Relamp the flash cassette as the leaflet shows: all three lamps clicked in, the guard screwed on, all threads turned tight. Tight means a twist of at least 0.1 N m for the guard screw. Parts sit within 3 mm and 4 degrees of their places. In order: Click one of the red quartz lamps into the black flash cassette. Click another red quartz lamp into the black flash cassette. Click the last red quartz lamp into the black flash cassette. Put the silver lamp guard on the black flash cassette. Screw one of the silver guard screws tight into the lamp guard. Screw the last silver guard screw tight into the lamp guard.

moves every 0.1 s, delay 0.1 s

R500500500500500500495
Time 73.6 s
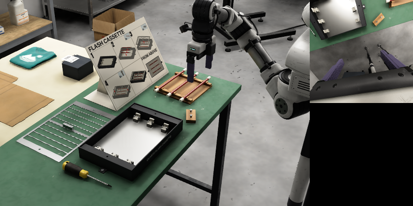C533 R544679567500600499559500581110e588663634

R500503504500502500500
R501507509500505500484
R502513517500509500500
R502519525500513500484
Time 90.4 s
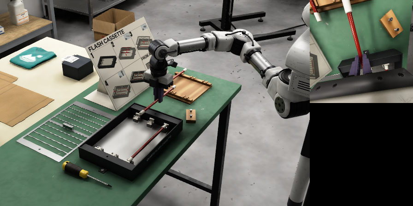C533 R508740615501600499583499445009e594686649

R476500454
R476500454500499500500
R476500454
R476500454500499501500
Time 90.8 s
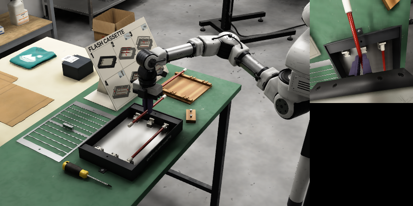C533 R497740595501600500584499446009e579685639

R477501455
R479506459
R481511465499499500500
R487510476
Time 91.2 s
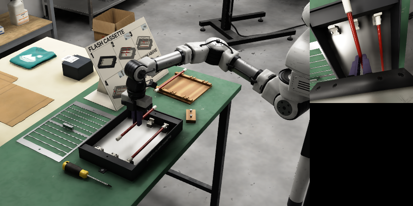C533 R487742575501600500585499447009e562687624

R493508486
R497504494
hold
hold
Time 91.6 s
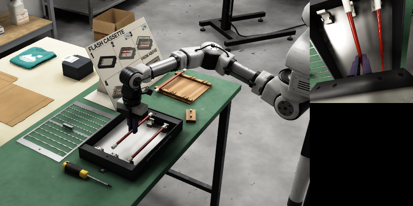C533 R485745571500600499585499447009e560688622

R500505501
R499512500501500500500
R499515500
R500513500
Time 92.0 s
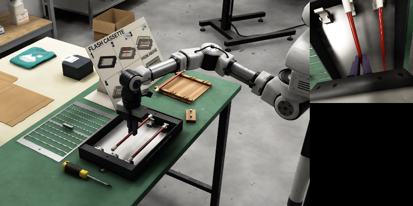C533 R485748571500600500585500447009e560689622

R500511501
R500510500
R500509500
R500508500
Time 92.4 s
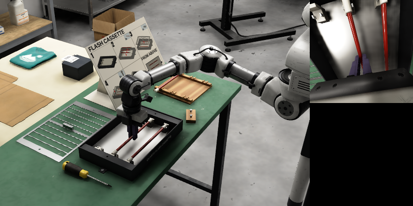C533 R485753571500600500585500447009e559692622

R499509501
R499511501
R499512501
R500511501
R500507501
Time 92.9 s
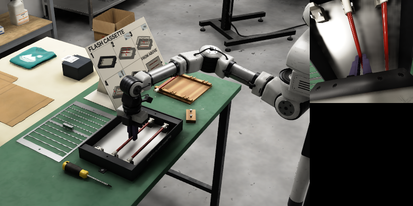C533 R485753571500600500585500447009e559692622

R500503501
R500499500
R499496500
hold
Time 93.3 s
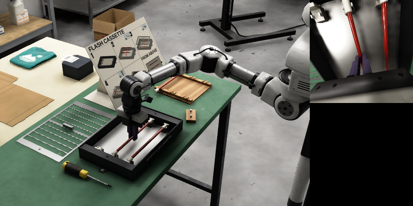C533 R485753571500600500585500447009e559692622

R499496501
hold
hold
R499497501
R499499501500500500513
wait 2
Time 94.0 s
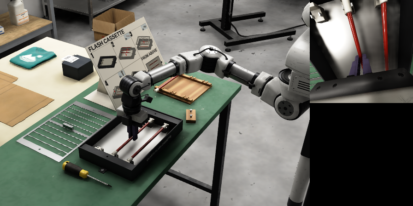C533 R485753571501600500585499447015e559692622

hold
R500498499
R500491499
R501482501
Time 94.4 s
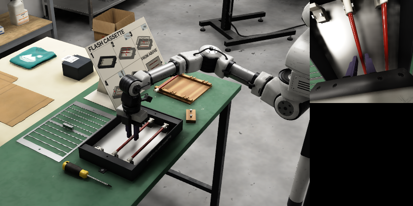C533 R484751571501600500585499447022e559691622

R504473510
R508470521500500500503
R512479534500501500500
R516492544500501500505
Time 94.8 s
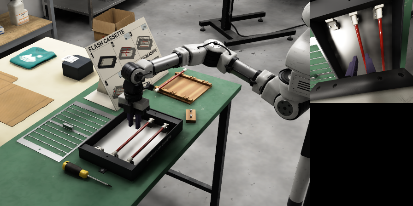C533 R488740580500600500584500446022e565686627

R518500549
R518500550500501500500
R518500550
R518500550500501500504
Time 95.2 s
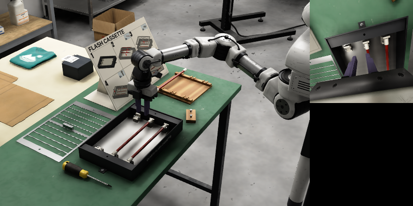C533 R495740601500600500584500445027e578686639

R518501550
R517500550
R517500550500501499500
R518500550
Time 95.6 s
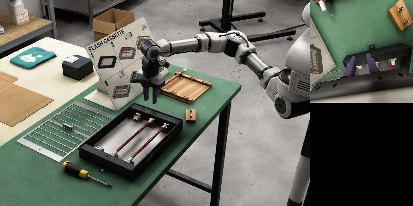C533 R503740623500600500583500444031e590687647

R518500550500501500500
R518500550
R518500550501501500500
R518500549
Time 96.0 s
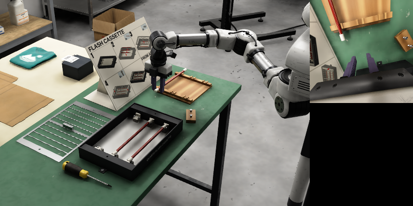C533 R511740645500600500582500443031e601688652

R518500549
R518501550500501500500
R517505550
R517509548
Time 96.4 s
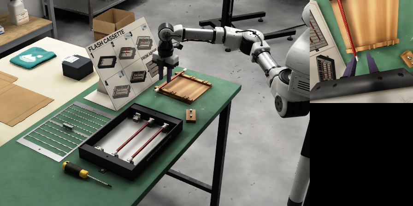C533 R519741667500600500582500442031e608690655

R515514543
R513517537500501500500
R509514525
R505509515
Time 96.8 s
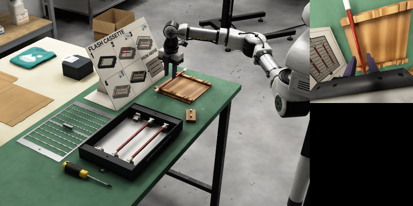C533 R525747682500600499581500442031e611694656

R502504507501500500500
R501502502
hold
hold
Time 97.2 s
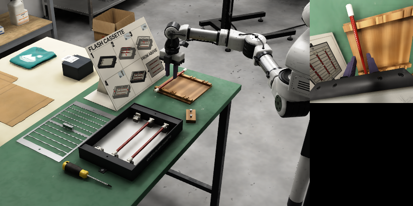C533 R526748684500600500581500442031e611694656

R500504500
R500509500
R500512500
R500511500
R500509500
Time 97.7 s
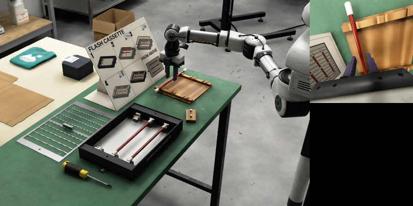C533 R525752684500600500581500442031e612696657

R500507500
hold
R500501500
R500500500500500500469
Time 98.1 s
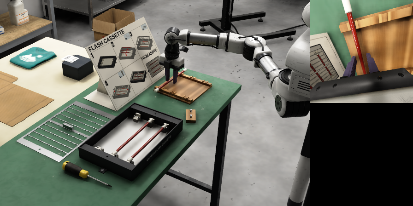C533 R525754684500600500581500442031e612697657

hold
hold
hold
hold
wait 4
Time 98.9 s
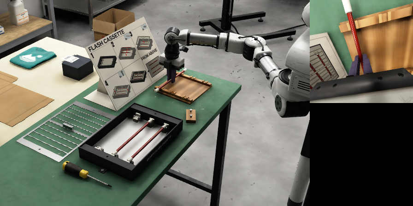C533 R525754684500600500581500442009e612697657

hold
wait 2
R500491500
R499481499
R497470494
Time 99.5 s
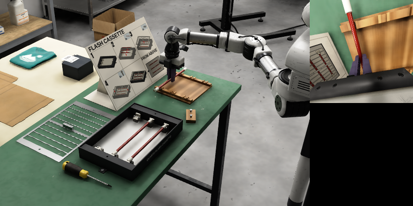C533 R525751684500600500581500442009e611695656

R493465486
R486474472
R479488460
R476497454500499499500
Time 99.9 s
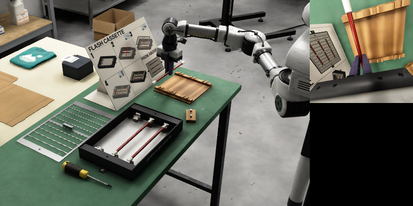C533 R520740673500600500581500442009e608690654

R475500453
R476500454500499500500
R476500454
R475500453
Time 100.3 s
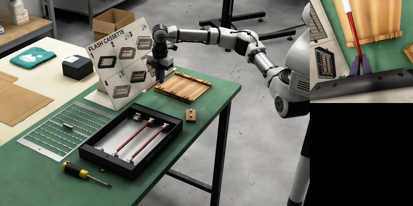C533 R509740653500600500582500443009e599688651

R475500453499499500500
R476500454
R476500454500499501500
R476500454500499501500
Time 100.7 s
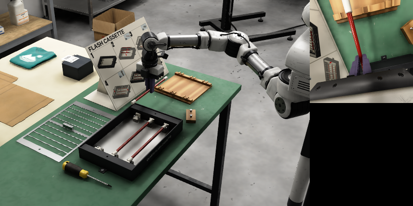C533 R498740632500600500583500444009e587688646

R476500454500499500500
R475500454
R475499454500499500500
R476499454
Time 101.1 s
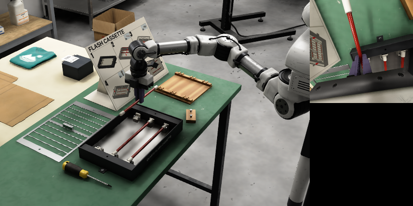C533 R487740612501600500584499445009e574688636

R476500454
R475501454500499501500
R476502454
R478506458
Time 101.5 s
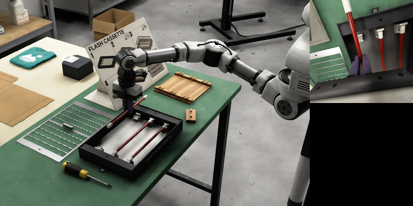C533 R477740592500600500584500446009e561688623

R481510465
R487511476499499500500
R493508486
R497504493
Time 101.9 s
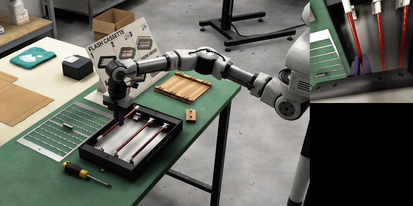C533 R471744581501600499585499447009e554691614

hold
hold
hold
R500506501
R500512501501500500500
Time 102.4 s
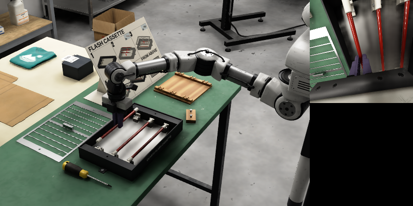C533 R470745580500600499585499447009e554692614

R500515501
R500514500
R500512500
R500510500
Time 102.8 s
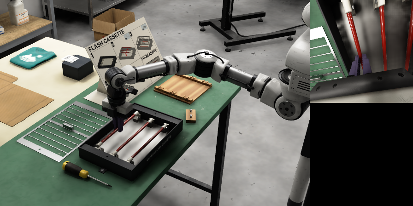C533 R470751580500600500585500447009e554694615

R500508500
R500508500
R500510500
R500512500
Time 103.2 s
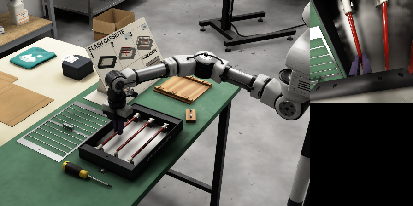C533 R470753580500600500585500447009e554695615

R500513500
R500512500
R500508500
R500503500
R500499500
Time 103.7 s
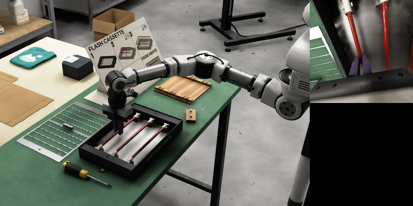C533 R470753580500600500585500447009e554695615

R500497500
R500496500
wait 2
R500498500
R500499500500500500513
hold
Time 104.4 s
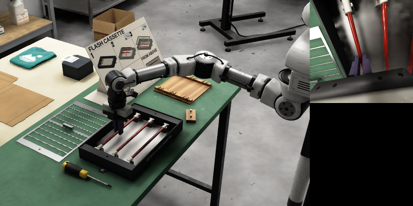C533 R470753580500600500585500447009e554695615

hold
R500500500
R500500500
R500494500
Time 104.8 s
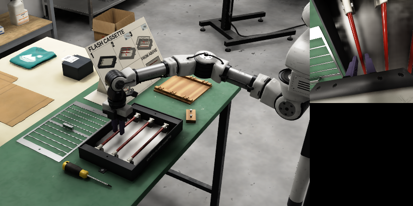C533 R470752580500600500585500447022e554695615

R500486500
R500478500
R500474500
R500479500
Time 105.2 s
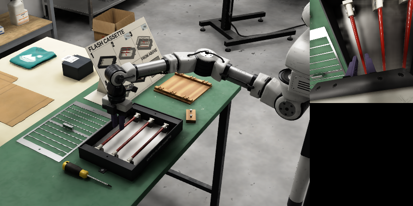C533 R470744581500600500585500447022e554691614

R500486500
R501494500
hold
R500500500
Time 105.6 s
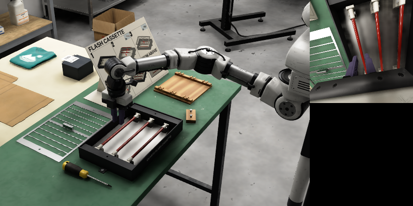C533 R470740580500600500585500447022e554689613

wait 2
B501503500
B503507500
B505513500
B507518500
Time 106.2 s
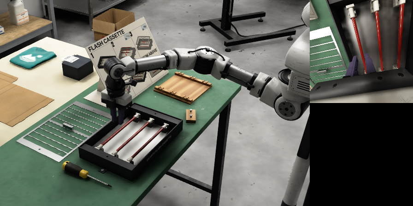C533 R469740579500600500585500447022e552689612

B509523500
B511527500
B513530500
B514534500
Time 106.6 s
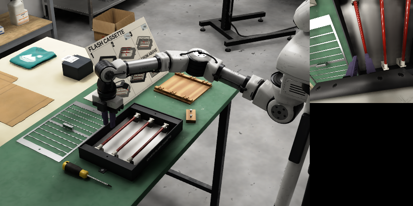C533 R459740573500600500585500447022e541689605

B515537500
B516540500
B516541501
B517542501
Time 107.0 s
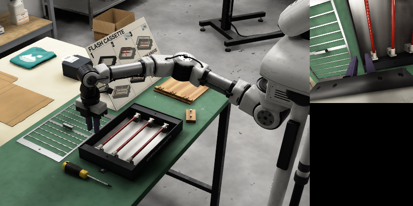C533 R444740564500600500585500447022e526689595

B517543500
B517543500
B517541500
B516540500
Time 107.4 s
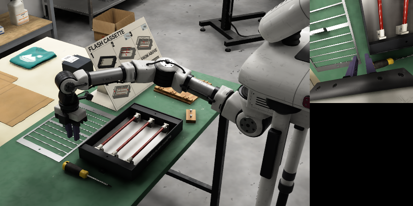C533 R427740553500600500585500447022e509689585

B515538500
B514535500
B513532500
B511528500
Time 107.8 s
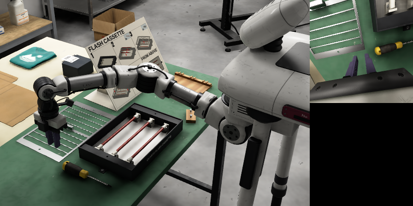C533 R412740543500600500585500447022e495689576

B510524500
B508520500
B506515500
B504509501
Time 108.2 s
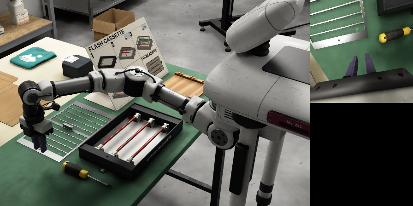C533 R404740538500600500585500447022e488689571

B502504501
hold
hold
hold
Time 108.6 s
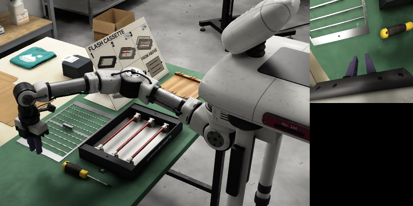C533 R402740537500600500585500447022e485689570

hold
R501500503500497500500
R502500507500493500503
R503500513500489500500
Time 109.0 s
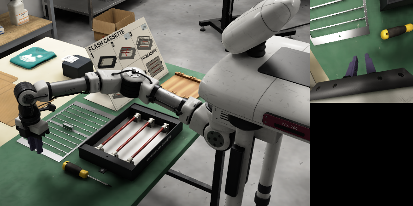C533 R402740538500600500587500451022e486689571

R505500517500486500505
R506500520500484500500
R506500520500482500500
R505500520500482500500
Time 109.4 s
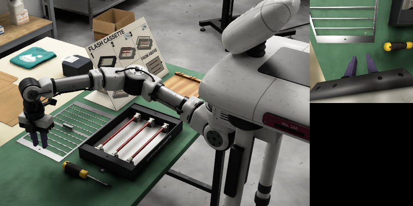C533 R404740546500600500596500473027e489689576

R505500520500482500504
R506500521500482499500
R506500521500482499500
R505500520500482500500
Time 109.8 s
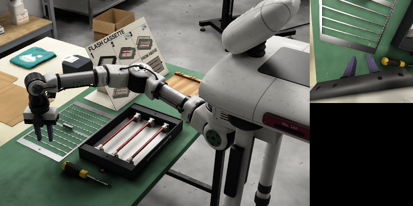C533 R407740555501600500600499500031e493690581

R506500521500482500505
R506500521500482500500
R506500521500482500500
R506499522500482500500
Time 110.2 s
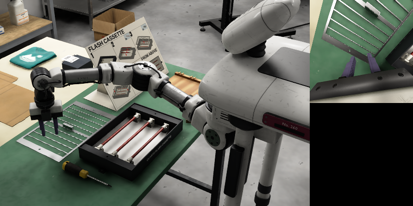C533 R409740564500600500596500528036e496691585

R507499524500482500500
R507500526500482500500
R507501526501482500500
R507501526501482500500
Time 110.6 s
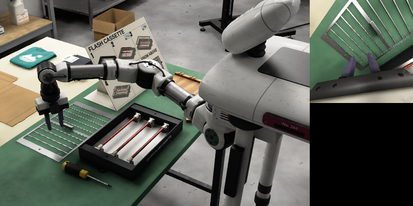C533 R412740575500600500585500553036e501691590

R507502525500482500500
R506505525500482500500
R506509523500483500500
R507516525500484500500
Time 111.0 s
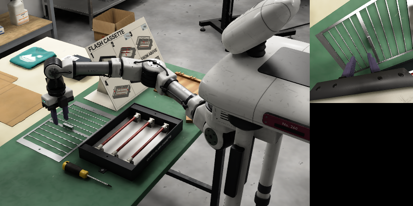C533 R415742586500600500568500574036e505693594

R507520526500485500500
R506518521500490500500
R503513512500494500500
R501506505
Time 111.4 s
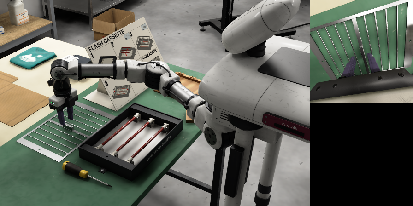C533 R418750594500600500555500584036e508697597

hold
hold
R501506500
R501511500
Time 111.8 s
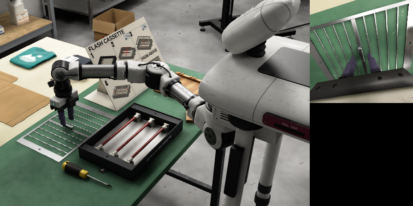C533 R418751594500600500554500584036e508698598

R500513500
R500512499500499500500
R500510499
R500508500
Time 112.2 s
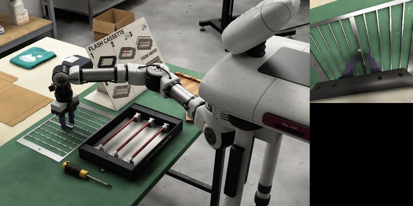C533 R418756594500600500554500584036e508700598

R500505500
hold
hold
R500500500500500500464
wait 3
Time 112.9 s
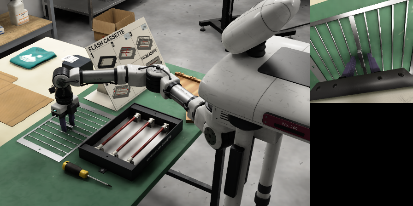C533 R418757594500600500554500584036e508701598

hold
hold
hold
hold
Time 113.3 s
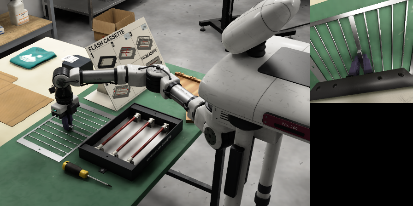C533 R418757594500600500554500584012e508701598

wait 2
R500492500
R500482500
R501467500
R504456497
R515458490
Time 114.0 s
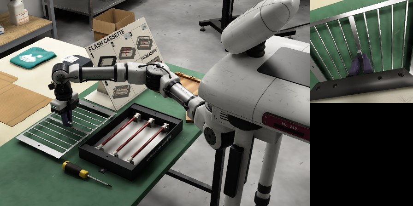C533 R418748594500600500554500584012e509695598

R527469482
R537483477
R542494474500500499500
R543498473
